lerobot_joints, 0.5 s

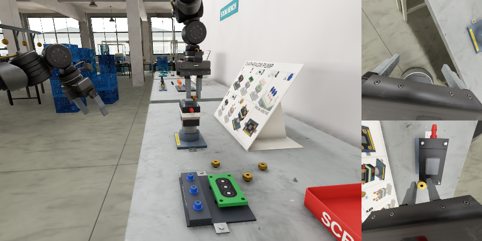R joints 82 -2 -115 38 -68 14 -100, 646 -121 156, 0 0 -100, -81 59 0, 27. L joints -6 2 -16 121 0 -90 16, 426 158 111, 40 -11 -91, -3 -99 11, 110. Torso joints 913. Base. Camera -7 -512 298, 79 54 -29, 56 -83 -2
{"right_j1.pos": 82.5, "right_j2.pos": -1.6, "right_j3.pos": -115.1, "right_j4.pos": 38.2, "right_j5.pos": -68.0, "right_j6.pos": 14.4, "right_j7.pos": -99.8, "right_grip.pos": 24, "left_j1.pos": -5.9, "left_j2.pos": 2.1, "left_j3.pos": -16.4, "left_j4.pos": 121.1, "left_j5.pos": 0.2, "left_j6.pos": -90.0, "left_j7.pos": 16.2, "left_grip.pos": 100, "t1.pos": 913.0, "forward.pos": 0.0, "left.pos": 0.0, "turn_left.pos": 0.0}

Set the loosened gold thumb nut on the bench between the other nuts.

{"right_j1.pos": 79.8, "right_j2.pos": -1.7, "right_j3.pos": -104.4, "right_j4.pos": 33.1, "right_j5.pos": -73.5, "right_j6.pos": 5.9, "right_j7.pos": -42.4, "right_grip.pos": 24, "left_j1.pos": -5.9, "left_j2.pos": 2.0, "left_j3.pos": -16.3, "left_j4.pos": 121.2, "left_j5.pos": 0.2, "left_j6.pos": -90.1, "left_j7.pos": 16.1, "left_grip.pos": 100, "t1.pos": 912.3, "forward.pos": -0.3, "left.pos": 0.0, "turn_left.pos": 0.0}
